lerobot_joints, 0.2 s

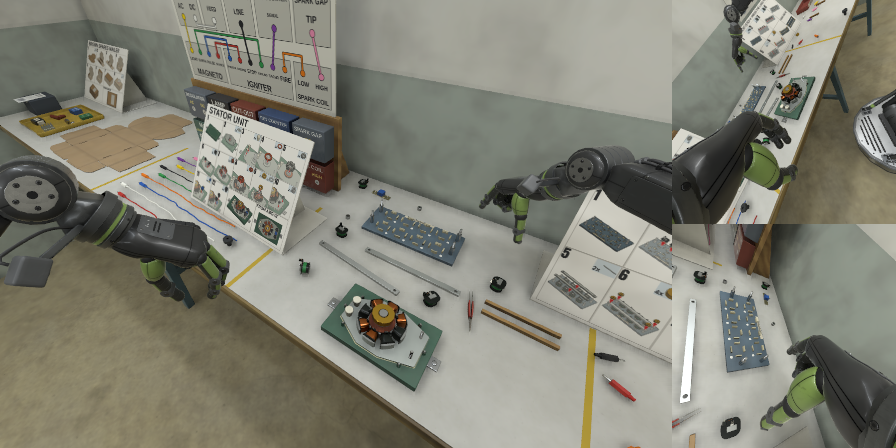R joints 91 47 -96 67 95 -47 -3, 646 -306 948, 2 1 -100, 93 37 2, 72, tips 15 -12 123, 15 105 124, 6 43 74, -10 40 67, -21 39 60. L joints 83 81 -74 123 111 -65 -30, 358 249 1006, 0 1 -100, -36 93 1, 33, tips 15 -23 124, 24 -70 125, 6 -71 125, -10 -40 66, -22 -39 59. Torso joints 406. Base. Head 6 41. Camera 104 7 1383, 75 7 -66, 10 -100 0
{"right_j1.pos": 91.0, "right_j2.pos": 47.3, "right_j3.pos": -96.5, "right_j4.pos": 67.0, "right_j5.pos": 94.9, "right_j6.pos": -46.9, "right_j7.pos": -3.1, "right_grip.pos": 75, "right_thumb_x.pos": 14.7, "right_thumb_y.pos": -12.3, "right_thumb_z.pos": 122.9, "right_index_x.pos": 15.0, "right_index_y.pos": 105.5, "right_index_z.pos": 123.7, "right_middle_x.pos": 6.0, "right_middle_y.pos": 43.3, "right_middle_z.pos": 74.4, "right_ring_x.pos": -9.9, "right_ring_y.pos": 40.0, "right_ring_z.pos": 66.6, "right_little_x.pos": -21.3, "right_little_y.pos": 39.2, "right_little_z.pos": 59.9, "left_j1.pos": 82.9, "left_j2.pos": 81.4, "left_j3.pos": -74.3, "left_j4.pos": 123.3, "left_j5.pos": 111.2, "left_j6.pos": -65.5, "left_j7.pos": -29.6, "left_grip.pos": 34, "left_thumb_x.pos": 14.9, "left_thumb_y.pos": -22.7, "left_thumb_z.pos": 124.3, "left_index_x.pos": 24.0, "left_index_y.pos": -70.1, "left_index_z.pos": 125.0, "left_middle_x.pos": 6.4, "left_middle_y.pos": -70.8, "left_middle_z.pos": 125.0, "left_ring_x.pos": -9.9, "left_ring_y.pos": -40.2, "left_ring_z.pos": 66.1, "left_little_x.pos": -21.5, "left_little_y.pos": -38.7, "left_little_z.pos": 59.3, "t1.pos": 406.1, "forward.pos": 0.0, "left.pos": 0.0, "turn_left.pos": 0.0, "pan.pos": 5.6, "tilt.pos": 41.2}

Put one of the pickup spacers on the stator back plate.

{"right_j1.pos": 90.8, "right_j2.pos": 46.6, "right_j3.pos": -96.4, "right_j4.pos": 66.1, "right_j5.pos": 95.1, "right_j6.pos": -47.0, "right_j7.pos": -3.4, "right_grip.pos": 75, "right_thumb_x.pos": 14.8, "right_thumb_y.pos": -12.6, "right_thumb_z.pos": 123.4, "right_index_x.pos": 14.9, "right_index_y.pos": 105.7, "right_index_z.pos": 124.0, "right_middle_x.pos": 6.0, "right_middle_y.pos": 43.3, "right_middle_z.pos": 74.2, "right_ring_x.pos": -9.8, "right_ring_y.pos": 40.0, "right_ring_z.pos": 66.1, "right_little_x.pos": -21.1, "right_little_y.pos": 39.3, "right_little_z.pos": 59.9, "left_j1.pos": 82.7, "left_j2.pos": 81.1, "left_j3.pos": -74.5, "left_j4.pos": 122.6, "left_j5.pos": 111.3, "left_j6.pos": -65.5, "left_j7.pos": -30.2, "left_grip.pos": 34, "left_thumb_x.pos": 15.0, "left_thumb_y.pos": -22.3, "left_thumb_z.pos": 124.3, "left_index_x.pos": 24.0, "left_index_y.pos": -70.2, "left_index_z.pos": 125.0, "left_middle_x.pos": 6.1, "left_middle_y.pos": -71.4, "left_middle_z.pos": 124.9, "left_ring_x.pos": -9.9, "left_ring_y.pos": -40.3, "left_ring_z.pos": 65.5, "left_little_x.pos": -21.1, "left_little_y.pos": -39.0, "left_little_z.pos": 58.5, "t1.pos": 406.2, "forward.pos": 19.4, "left.pos": 10.5, "turn_left.pos": 0.1, "pan.pos": 5.8, "tilt.pos": 41.2}
